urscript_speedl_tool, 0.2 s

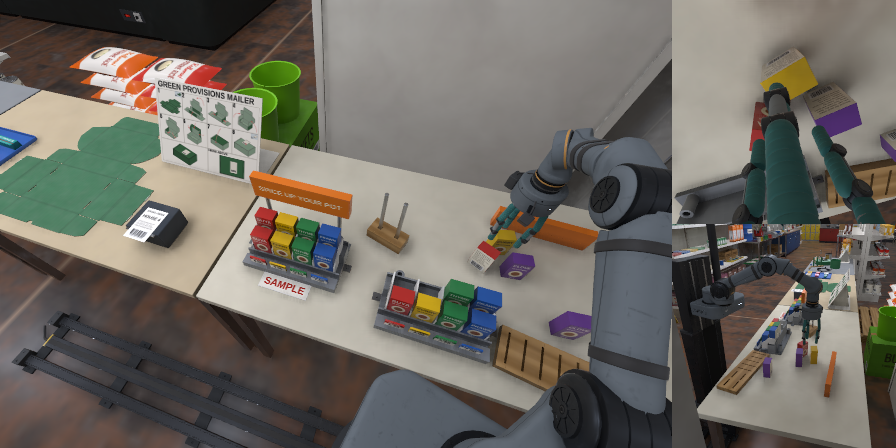R 473 694 472, 0 100 -1, 99 0 12, 62. Base. Camera 817, 0 81 59, 100 0 0

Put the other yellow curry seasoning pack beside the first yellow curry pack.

speedl(in_tool([0.058, 0.075, 0.036, 0.00, -0.01, 0.66]), a=5)
rq_move(131)
set_base([0.000, 0.000, 0.00])
